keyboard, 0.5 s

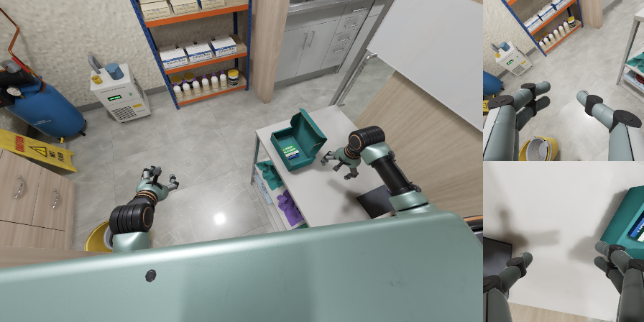R 404 668 340, 9 99 6, -68 2 73, 85, tips 0 -52 145, 12 51 147, -12 51 147. L -281 574 270, -9 61 78, 90 39 -20, 36, tips 0 27 145, 12 -26 146, -12 -26 146. Base. Head -7 60. Camera 805, 0 87 49, 100 0 0

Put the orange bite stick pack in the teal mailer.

R> d107 r10 s21 i1 e14 l1 L> x1
